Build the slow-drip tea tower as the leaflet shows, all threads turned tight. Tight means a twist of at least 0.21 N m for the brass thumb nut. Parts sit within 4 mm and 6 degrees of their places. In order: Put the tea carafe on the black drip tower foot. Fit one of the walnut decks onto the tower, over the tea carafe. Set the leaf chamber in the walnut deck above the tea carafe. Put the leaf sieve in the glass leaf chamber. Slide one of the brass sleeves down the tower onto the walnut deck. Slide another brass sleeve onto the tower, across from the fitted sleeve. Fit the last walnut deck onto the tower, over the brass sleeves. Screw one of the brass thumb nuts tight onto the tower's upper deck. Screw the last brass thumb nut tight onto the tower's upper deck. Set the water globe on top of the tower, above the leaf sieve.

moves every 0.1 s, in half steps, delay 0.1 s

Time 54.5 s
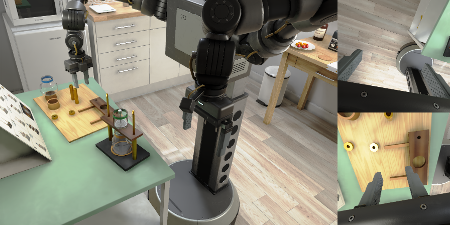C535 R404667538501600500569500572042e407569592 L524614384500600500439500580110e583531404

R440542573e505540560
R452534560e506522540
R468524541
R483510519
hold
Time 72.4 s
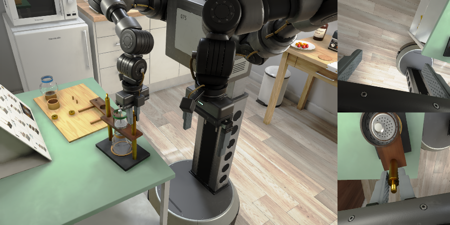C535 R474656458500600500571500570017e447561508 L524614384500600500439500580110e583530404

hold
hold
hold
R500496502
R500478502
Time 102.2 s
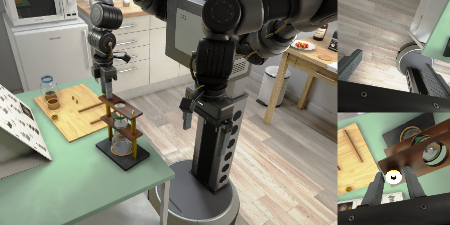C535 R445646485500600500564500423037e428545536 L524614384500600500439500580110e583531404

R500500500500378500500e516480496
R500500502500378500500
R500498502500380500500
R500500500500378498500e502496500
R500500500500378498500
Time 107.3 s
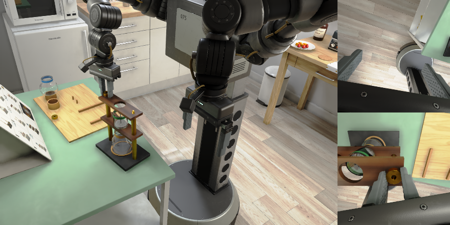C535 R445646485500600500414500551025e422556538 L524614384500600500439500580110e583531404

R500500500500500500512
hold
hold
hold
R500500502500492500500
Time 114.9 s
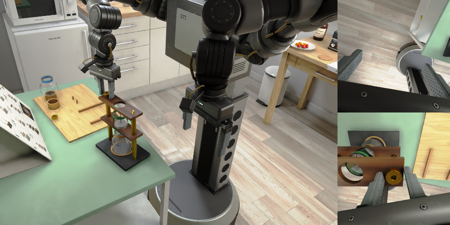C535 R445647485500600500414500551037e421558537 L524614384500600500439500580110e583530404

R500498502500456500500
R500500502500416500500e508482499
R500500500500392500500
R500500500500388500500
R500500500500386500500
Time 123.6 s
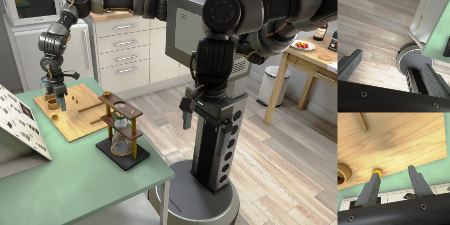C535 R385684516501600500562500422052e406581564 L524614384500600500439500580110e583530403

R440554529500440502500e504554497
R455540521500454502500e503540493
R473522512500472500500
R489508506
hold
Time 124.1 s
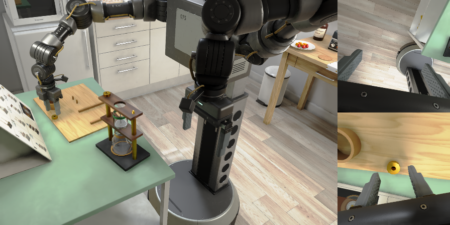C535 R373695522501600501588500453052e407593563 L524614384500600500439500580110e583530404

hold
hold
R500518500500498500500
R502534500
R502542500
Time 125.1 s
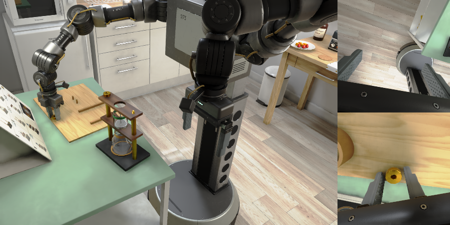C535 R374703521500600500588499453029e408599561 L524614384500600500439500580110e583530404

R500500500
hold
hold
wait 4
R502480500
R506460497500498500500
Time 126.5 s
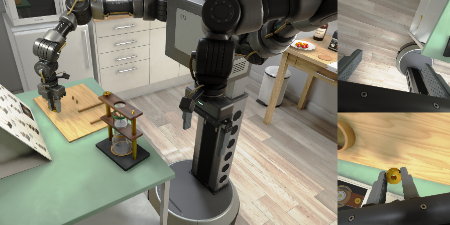C535 R380688517500600499595500468025e406587564 L524614384500600500439500580110e583530404

R576430451500446498500
R576432451500446498500
R575432449500446498500e519438463
R573430449502446500500e523436460
R573430449500446500500
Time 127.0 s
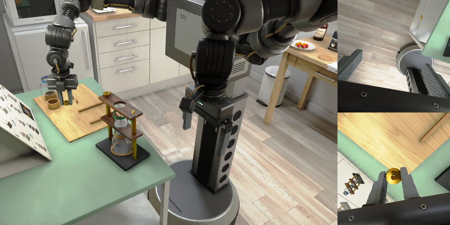C535 R399671505500600500599500514025e409572558 L524614384500600500439500580110e583531404

R575430449500446500500
R576432451500446498500
R574430451500446498500
R574430451500446500500
R575432449500444500500
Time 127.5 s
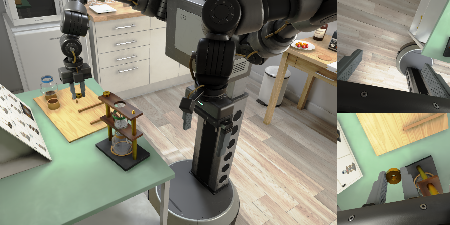C535 R417653492500600500582500557025e416558549 L524614384500600500439500580110e583530404

R579436446502444500500
R583452443502440500500
R588470441500436500500
R590488440500434498500
R594496438500432498500e561486431
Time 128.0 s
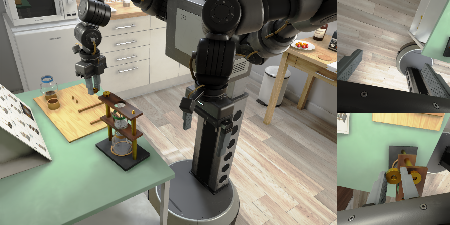C535 R440640477499600500538500593025e430547532 L524614384500600500439500580110e583530404

R594500436500432500500e569486429
R594502436498432500500
R590504440500436498500
R581504446500442498500
R562506457500454500500
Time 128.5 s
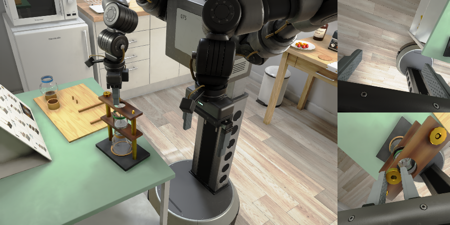C535 R463640462500600501481499598025e447545515 L524614384500600500439500579110e583530404

R540508472498468500500
R520506487
hold
R500500500500500500500
hold
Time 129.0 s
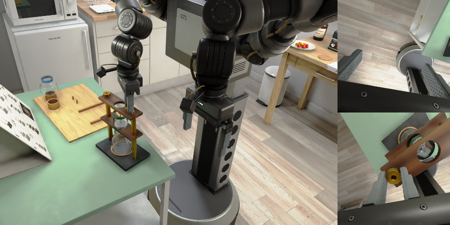C535 R470641457500600500463500593025e452545512 L524614384500600500439500580110e583530404

hold
R508500503
R515500508
R518502510
R513502508
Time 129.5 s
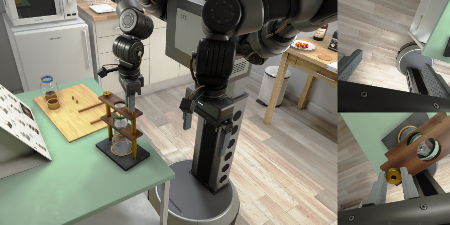C535 R472642457499600500463500593025e453545511 L524614384500600500439500580110e583530404

R508506503
R504510499
R500514500
R498512500
R498512502
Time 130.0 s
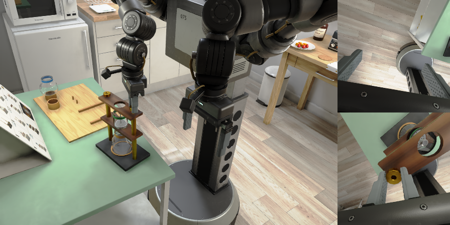C535 R474644458500600500463500593025e453547511 L524614384500600500439500580110e583530404

R500510502
hold
R500502500
hold
hold
R500502500500546500500
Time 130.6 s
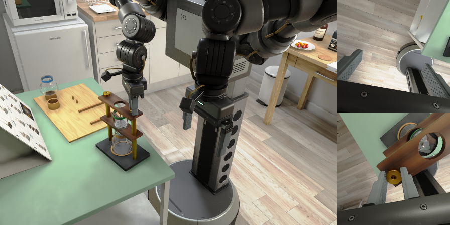C535 R474646458500600500463500593025e452548510 L524614384500600500439500580110e583530404

R500502500500592500500
R500502500500618500500
R500502500500622500500
R500502500500622500500
R500502500500622500500
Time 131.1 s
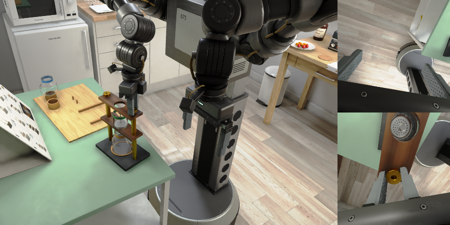C535 R474646458500600500551500586025e448554510 L524614384500600500439500580110e583530404

R500502498500622500500e490522497
R500502498500624500500e498508498
R500502498500622500500e498504500
R500502498500622500500e500502500
R500502498500622500500e498504500
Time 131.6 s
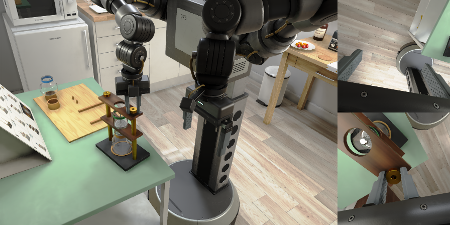C535 R474646458500600500600500510025e447557510 L524614384500600500439500580110e583530404

R500502498500622500500e500500500
R500502498500620500500e498502500
R500502498500622500500e500500500
R498502498500620500500e498504500
R498502500500620500500e500500500
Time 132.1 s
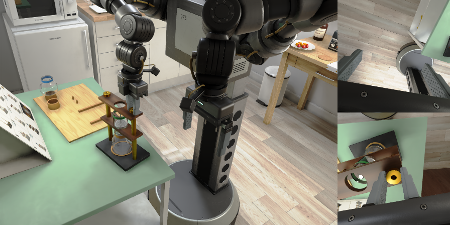C535 R474646458500600500558500419025e446557510 L524614384500600500439500580110e583530404

R498502500500620500500e496504501
R498502500500622500500e500498500
R498502500500622500500e502496500
R498502500500620500500e502500498
R498502500500620500500e502500498
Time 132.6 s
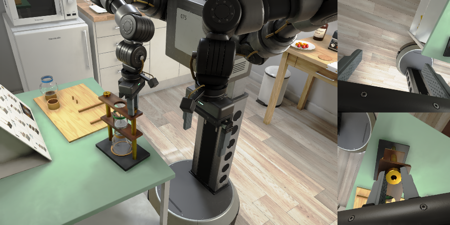C535 R474646458500600500459500409025e446557510 L524614384500600500439500579110e583530404

R498502500500620500500e502502498
R500502500500622500500e502500500
R500502500500622500500e502504498
R500502500500622500500
R500502500500614500500e500506498
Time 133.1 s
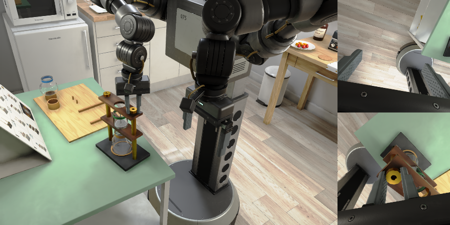C535 R474646458500600500400500500025e446558510 L524614384500600500439500580110e583530404

R500502500500574500500
R500502500500532500500
hold
hold
R500502500500500500512
hold
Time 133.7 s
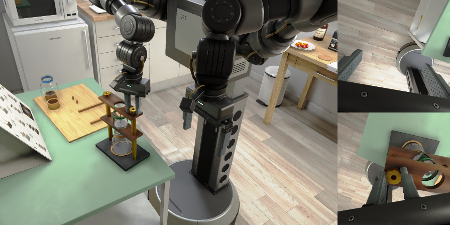C535 R474646458500600500405500533025e446558510 L524614384500600500439500580110e583531404

hold
hold
R500500502500492500500
R500498502500452500500e508482501
R500498500500410500500
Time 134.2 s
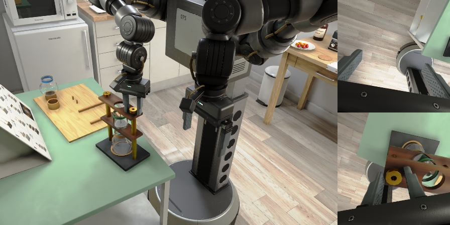C535 R474646458500600500405500531037e446558510 L524614384500600500439500580110e583531404

R500498500500384500500
R500500500500378500500e516472502
R500500500500378500500
R500500502500380500500
R500498502500380500500e522470501
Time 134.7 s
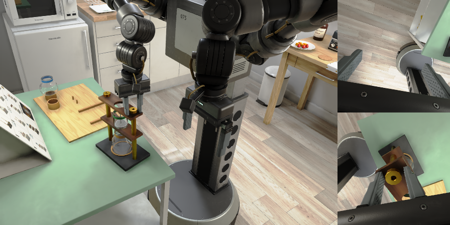C535 R473646458500600500417500444037e450551510 L524614384500600500439500580110e583530404

R500498500500378500500
R500498500500378500500
R500500502500378500500
R500500500500378500500e510488501
R500500500500380498500e500500500
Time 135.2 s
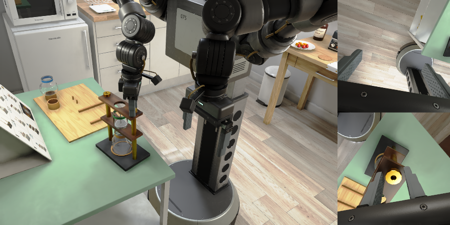C535 R474646458500600500507500400037e455544511 L524614384500600500439500580110e583530404

R498500500500378498500e498500500
R498500500500378500500e500500500
R500500500500380500500e502500500
R502498500500378500500e504498499
R500498500500378500500e500500500
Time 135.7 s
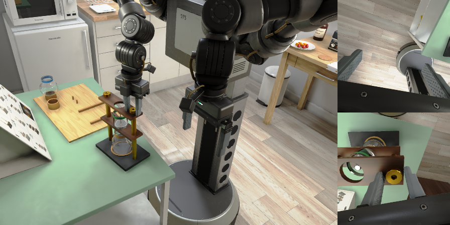C535 R473646458500600500594500465037e456544510 L524614384500600500439500580110e583530404

R500498500500378500500e496502501
R500500500500378500500
R498500502500380500500e498502500
R500500502500378500500
R500500500500378498500e496502503
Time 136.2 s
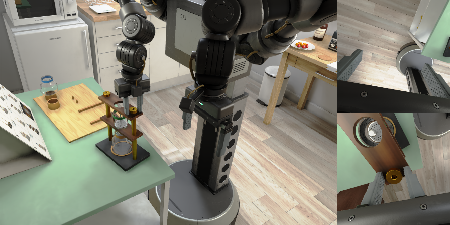C535 R473646458500600501583500555037e456544510 L524614384500600500439500580110e583530404

R500498500500378500500e498500500
R500500500500378500500
R498500500500378500500e500500500
R500500502500386500500
R500498500500426500500
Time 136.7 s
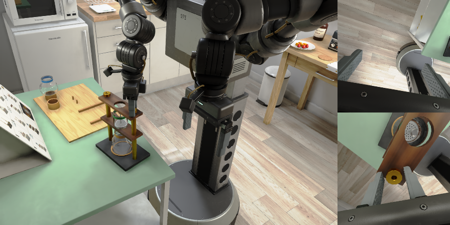C535 R473646458500600500483500599037e456544510 L524614384500600500439500580110e583531404

R500498500500468500500
hold
R500500500500500500463
hold
hold
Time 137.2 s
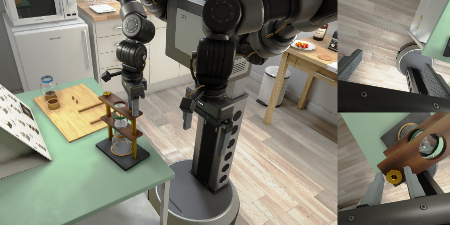C535 R474646458500600500461500592037e457543510 L524614384500600500439500580110e583530404

hold
R500500500
hold
R500500500500508500500
R500500500500548500500
R500500500500590500500
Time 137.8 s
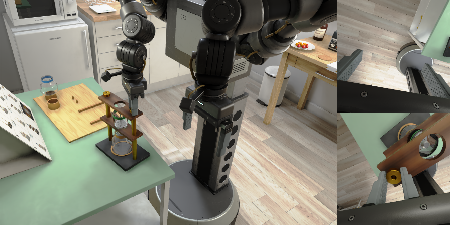C535 R473646458499600500462500593025e457543510 L524614384500600500439500580110e583530404

R500500500500614500500
R500500500500620500500
R500500500500622500500
R500500500500622500500
R500500500500622500500
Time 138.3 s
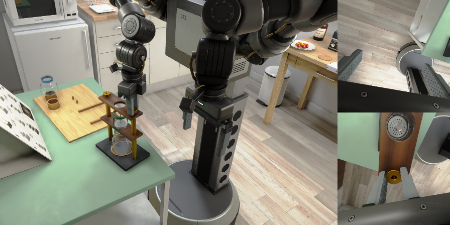C535 R473646458500600501550500587025e452549510 L524614384500600500439500580110e583530404

R500500500500622500500
R500500498500620500500
R500500498500622500500
R500500498500622500500e494512499
R500500498500622500500e498502500
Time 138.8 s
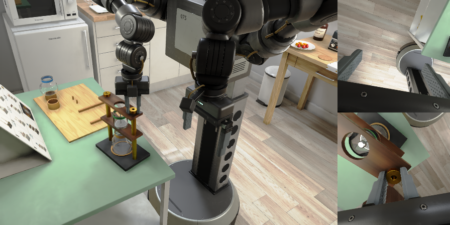C535 R474646458501600500599499490025e446557510 L524614384500600500439500580110e583530404

R500500498500622502500e504494499
R500500498500622502500
R500500498500622500500e502498500
R498500498500622500500
R498500498500622502500e504494499
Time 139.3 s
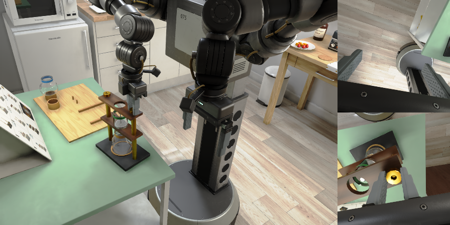C535 R474646458501600500550499413025e446557510 L524614384500600500439500580110e583530404

R498500500500620502500e502498500
R498500500500620500500e506492499
R498500500500622500500
R498500500500622500500e504496497
R498500500500620500500
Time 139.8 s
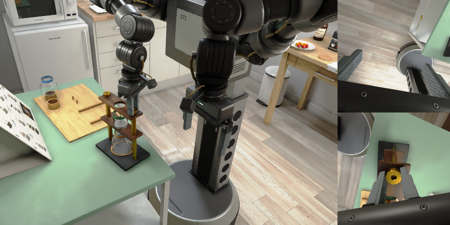C535 R474646458500600499441500419025e446558510 L524614384500600500439500579110e583530404

R498500500500620500500e506494497
R498500500502622500500e504500497
R498500500500622500500e506494499
R500500500500614500500
R500500500500576500500e500504498
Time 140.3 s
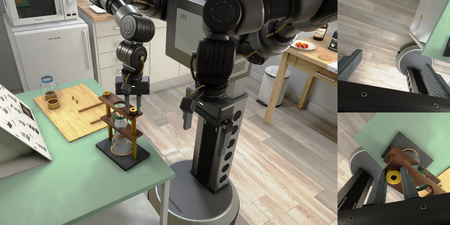C535 R474646458500600499400500499025e446557510 L524614384500600500439500580110e583530404

R500500500500534500500
hold
hold
hold
R500500500500498500512
hold
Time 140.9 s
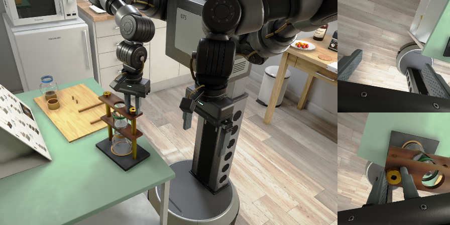C535 R473646458500600500406500533025e446558510 L524614384500600500439500580110e583530404

hold
hold
hold
hold
R500500502500476500500
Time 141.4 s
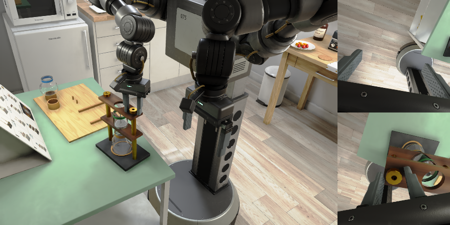C535 R473646458500600500405500532037e446558510 L524614384500600500439500580110e583530404

R500500502500432500500
R500500502500396500500e512474502
R500498500500380500500
R500498500500378500500
R500498500500378500500e518472501
